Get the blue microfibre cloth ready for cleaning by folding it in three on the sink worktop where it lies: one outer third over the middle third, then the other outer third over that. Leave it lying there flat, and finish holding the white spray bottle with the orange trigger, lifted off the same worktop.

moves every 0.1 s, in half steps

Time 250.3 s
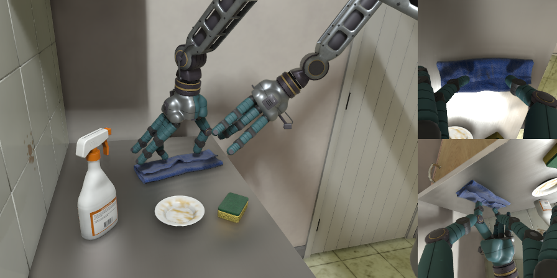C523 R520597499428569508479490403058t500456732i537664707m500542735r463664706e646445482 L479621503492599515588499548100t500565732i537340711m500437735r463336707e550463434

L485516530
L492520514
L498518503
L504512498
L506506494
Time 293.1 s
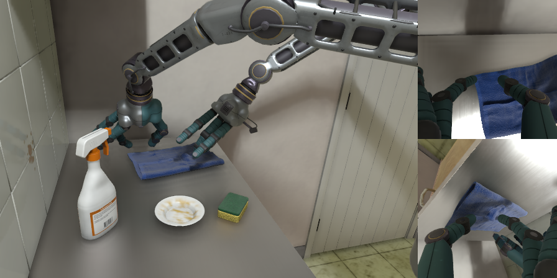C523 R499622517446584493464469412060t500453732i537664707m500542735r463664706e640489505 L438622518489588545597500525057t500544732i537336707m500459735r463336707e532497419

R490470529509502496500t500501500
R481482545515504495500t500502500
R476488562520506493500
R474492573525506493500
R474498573527506493500
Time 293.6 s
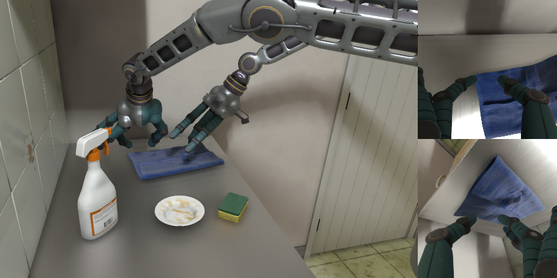C523 R494619532451587507460484410059t500455732i537664707m500542735r463664706e634491498 L438622518489588545597500525057t500544732i537336707m500459735r463336707e532497419

R478504566526506494500
R481504554523506497500
R488506541517506498500
R491504527513504498500
R496500514509504501500
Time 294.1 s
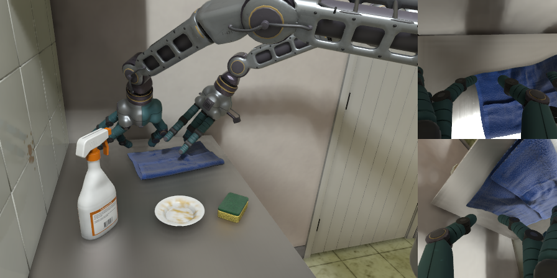C523 R489621544455587520457498410058t500455732i537664707m500542735r463664706e626503490 L438622518488588545597500525057t500544732i537336707m500459735r463336707e532497418

R502496504506502501500
hold
hold
R506508501 L505506503500498500500
R510520506500498500500 L505520507
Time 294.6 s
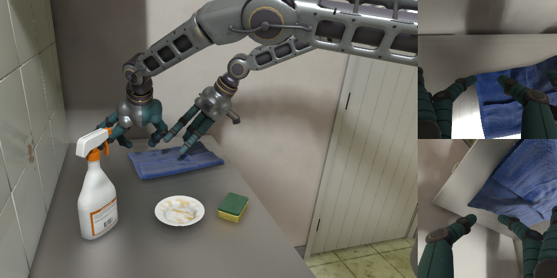C523 R490623545455587522456500410058t500455732i537664707m500542735r463664706e626503488 L438623519489589545597499526057t500544732i537336707m500459735r463336707e532498419

R514534508 L504530509500496500500
R514534508 L502530508501496503500
R512528503501498503500 L505526503
R508518502 L504518500
R507512500 L504508500
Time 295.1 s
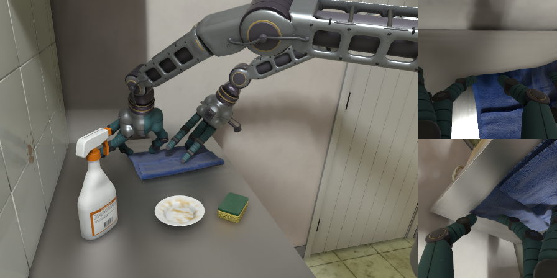C523 R491630547454586521458500409058t500455732i537664707m500542735r463664706e626508490 L438630520487588545596500527057t500544732i537336707m500459735r463336707e532504421

R506508497 L504506500
hold
hold
R504504493t500504500m500497500 L507504500t500498500m500503500
Rt500509500m500491500 L509504501t500492500m500508500
R503504490t500513500m500488500 L511504502t500489500m500512500
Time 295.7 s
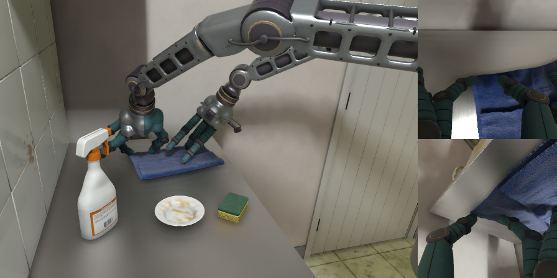C523 R491631547454586522458500409053t500458732i537664707m500539735r463664706e626509490 L439631520487588545596500527053t500542732i537336707m500461735r463336707e532504421

R503504490t500513500m500488500 L511504502t500489500m500512500
R503504488t500513500m500487500 L512504500t500489500m500512500
R503506488t500514500m500487500 L510504499t500488500m500512500
Rt500514499m500487499 L510504499t500488500m500512500
R503506490t500505498i500499501m500494498r500499501 L508504498t500488500m500505500
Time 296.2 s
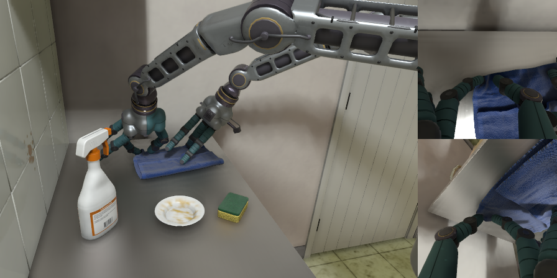C523 R490631545454586522458500409018t500476733i537664707m500522735r463664706e626509489 L441630521487588546596500527021t500529732i537336707m500479735r463336707e532502421

R503506490t500510496i500493506m500486494r500493506 L507506500t500502500m500505500
R503504490t500513495i500490508m500479492r500490508 L505506499t500495498i500501501m500506498r500501501
R503502490t500513495i500490508m500480492r500490508 L507506500t500490496i500508507m500514495r500506505
R503502490i500490508m500486495r500490508 L512504500t500485495i500510508m500519492r500510508
R502502492t500510496i500490508r500490507 L510504499t500486495i500510508m500516493r500510508
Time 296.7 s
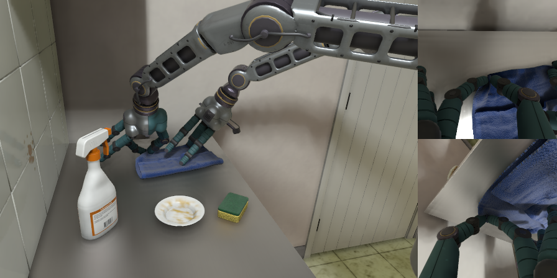C523 R490631544454586521458499409001t500482730i537656713m500512731r463653716e625509489 L442631522488588546596499527003t500522730i537343712m500491732r463342712e532501421

R502502492501500498500i500490508r500489507 L508502498i500510508m500514494r500510508
R502502492t500511496i500490507m500486494r500489507 L508502498i500510507r500510507
R502502492i500490507r500489507 L510502499i500511507r500511507
R503504495i500489507r500489506 L512502500i500511507r500511507
R503504495i500489507r500490506 L513502501t500489496i500511506r500511507
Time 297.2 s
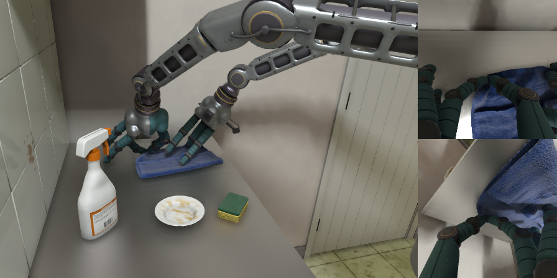C523 R489631542454587518459497409001t500482730i537649719m500512732r463635727e626510489 L443631522487588545596500528002t500521730i537359724m500490732r463356722e532500421

R503504495i500489507r500492504 L515502502i500511506r500511506
R503504495i500489507r500493503 L515504502i500509505r500511506
R502504497i500489507r500497501 Li500509504r500511506
Ri500489507m500485494r500497501 Lr500511506
Ri500489507 L507504500500500496500i500505502r500511506
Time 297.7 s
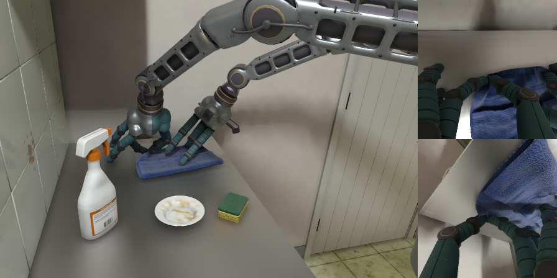C523 R489630540454587518459497409001t500482730i537644722m500512732r463626732e626510489 L444631522485588545596502528002t500521730i537374731m500490732r463363726e533497421

hold
Ri500489506 Lr500510505
hold
Ri500489506m500487494 Lm500513494
Rt500509497i500489506m500489496 Lt500491497m500511496r500510505
R505504503t500508497m500491496 L507502500t500492498m500509497
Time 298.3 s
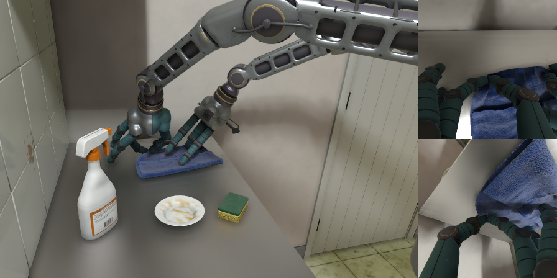C523 R488630540453587517459496409001t500482731i537642723m500512732r463625732e626510489 L444630522485588544596503528002t500521731i537376732m500490732r463365727e533497422

R505498503t500507498m500492497 L507496500t500493498m500508497
R506492501i500489506 L508490498m500508497
R506484501t500506498i500489506m500493497 L508480498r500509504
R507476500i500489506 L506474497t500494498m500507498
R508472498i500489506m500493498 L506470497
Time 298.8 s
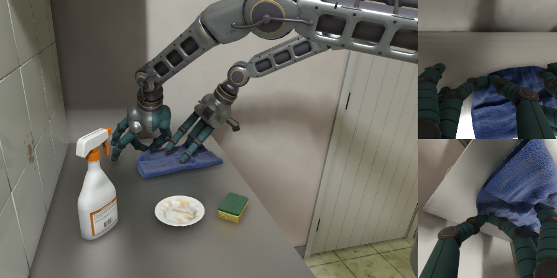C523 R489627541454587520458498409001t500483731i537632729m500512732r463625732e625506488 L444627522487589545596501528003t500521731i537376732m500490733r463375732e533495421

R505470499i500490505 L505470496t500496499m500503499
R506478497t500505498m500495498 L504476498t500497499i500496498m500501500r500497499
R505484499t500503499i500499500m500498499r500501499 L503484499i500491496r500492496
Rt500502500i500506497m500499500r500507497 L503492499i500489494r500489495
Ri500511495r500511495 L503494499i500490495r500490495
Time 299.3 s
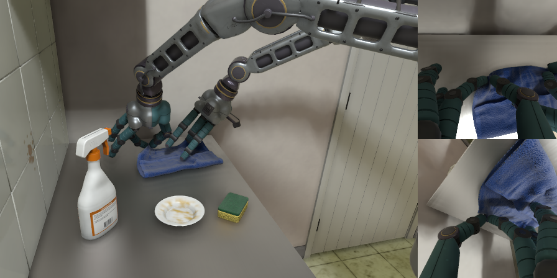C523 R489624541455587521458500409002t500482731i537628730m500513733r463629730e625502487 L444624521487589545596500528004t500521732i537367728m500489733r463366728e533492420

Ri500511494m500499500r500511495 Li500493496r500493496e495526501
Ri500508495r500508496 Li500495497r500495497
Ri500505497m500498499r500505497
Ri500504498r500503498 Li500498499
R506494497r500502498 L504494498
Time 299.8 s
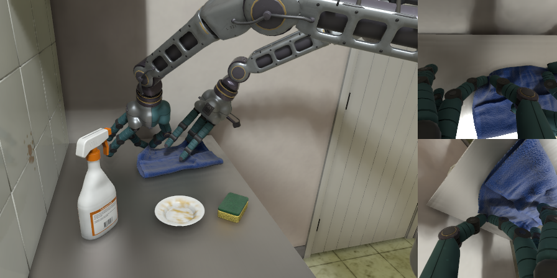C523 R489624541455587521458500409002t500483732i537639724m500513733r463639725e625502487 L444624521487589545596500528004t500521732i537360724m500489733r463360724e533493419

R511492493499498502500r500502499 L506490490503502502500r500499499
R517488487497494505500 L509484477507502504500
R524484479495490509500t500503499m500497499 L513478461511504504500
R530482471494488510500r500499500 L519474451513506505500t500496499i500502501m500503499r500502501
R533482466494486510500i500498501m500496499r500497501 L523480444515506506500i500506503m500504498r500506504
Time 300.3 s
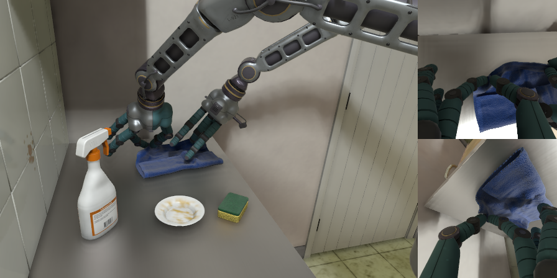C523 R493622537449584516463496407002t500483732i537640724m500513733r463640724e630492492 L446621515485585550597502525004t500521731i537360724m500489733r463360724e531486407

R533486463493486508500t500504498i500494503m500495498r500494503 L525486445518508506500t500495498i500510505m500506498r500509505
R532492465493486508500t500505498i500490505m500494498r500491505 L525494445518508506500t500494498i500510505m500507498r500510505
R529500461492486507500i500490505m500493497r500490505 L525498445516508505500i500508504m500508497r500509504
R531504462493488508500t500506498i500492504m500492497r500491504 L527508449516508505500t500493498i500506503r500506503
R528506463494490506500i500494503r500494503 L527512449518508506500r500504502
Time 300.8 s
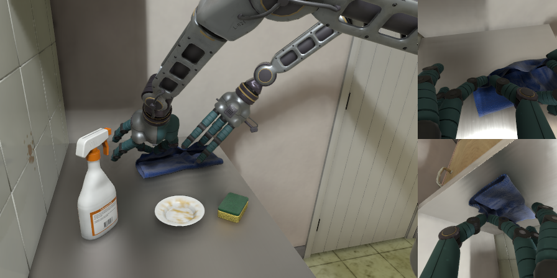C523 R500621528441581507474490404001t500483731i537629730m500513733r463628730e639483501 L452620502482577562598506520003t500520732i537373730m500489733r463373730e528484382

R526508459494492506500 L527518449519508504500i500503502
R524510463495494504500t500504499m500494498 L526518450519508504500i500501501
R521508471496496502500t500496499i500509496m500502499r500509496 L523516460514508504500t500501499i500491496m500499499r500491496
R516506479t500483501i500526485m500517501r500522488 L517510471512506503500t500514500i500475486m500482501r500478488
R512502486498498499500t500474500i500525485m500527501r500534478 L509502484t500523500i500472483m500471501r500471482
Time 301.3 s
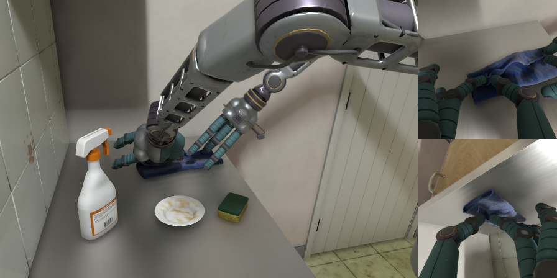C523 R505624519438579503478486403010t500479731i537637726m500517733r463636727e642481504 L457624491482568571598509515010t500523731i537364727m500485733r463365727e528498358

R510500494t500477501i500521486m500524502r500528480 L503500490t500521500i500477484m500473501r500472480
R510496499i500516487r500517487 L500496496i500483486r500483487
R512498500i500512491m500505500 L499498495t500506500r500491492
R511496497 L501496491
R512496495 L500496488
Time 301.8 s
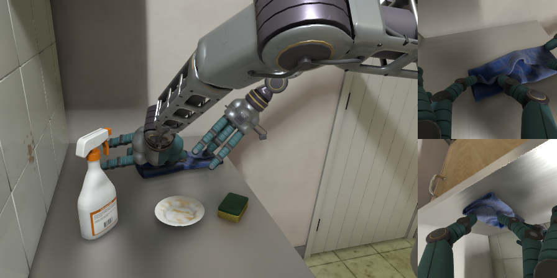C523 R507624519439579502479486403056t500456732i537664706m500541735r463664706e642480505 L457625489483567572599509515058t500544732i537336706m500458734r463337707e528500355

R513494494m500501500 L501494487
R514492492 L502492485r500499500
R516492488 L505490484
R516490484 L508490479
R516488479 L513488477
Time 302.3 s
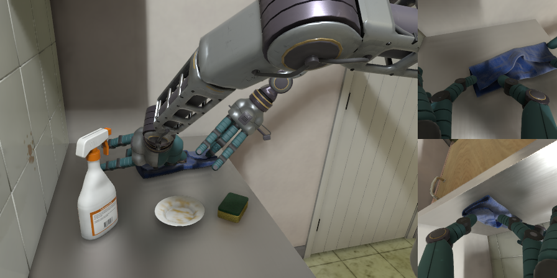C523 R510623516439579502479486403057t500456732i537664707m500542735r463664707e643476503 L457624485483567572598509515058t500544732i537336706m500458734r463335706e529499351

R517482478 L512484475
R516474477 L514474476
R515468474 L514466476
R514462476 L513458477
R511454481 L513456482498502499500
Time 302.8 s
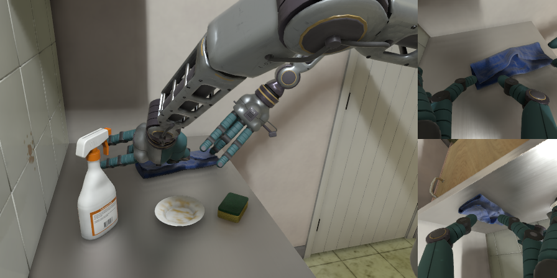C523 R514617510438579502479486403057t500456732i537664707m500542735r463664707e643467499 L460617479483567572598509515058t500544732i537336706m500458734r463336706e532493345

R513456482 L508458482491502504500
R515458481 L502462476480502507500
R518458476 L498462471468504512500e513388577
R519452474 L494458466460506514500e521372604
R519456474 L493462464457506514500e526378619
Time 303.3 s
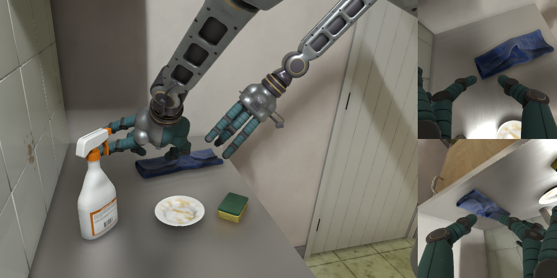C523 R517606505438579502479486403057t500456732i537664707m500542735r463664707e647456494 L460609471478579557598520509058t500544732i537336706m500458734r463336706e536470356

R516464479 L489466466460504514500e529396623
R515472481 L489474471458504513500e529418623
R514474483 L490476473459504511500e528436620
R513470482 L491476476459504511500e529448614
R513474485 L492478474463504511500e525462600
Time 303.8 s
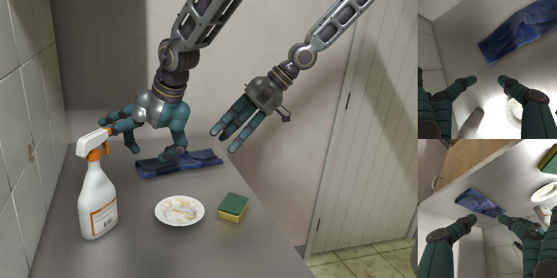C523 R520600501438579502479486403057t500456732i537664707m500542735r463664707e649448490 L457604464473590534595530498058t500544732i537336706m500458734r463336706e543449380

R512478486 L493478480469502510500e522472586
R508484491 L496482486478502506500e513486565
R504490493
hold
hold
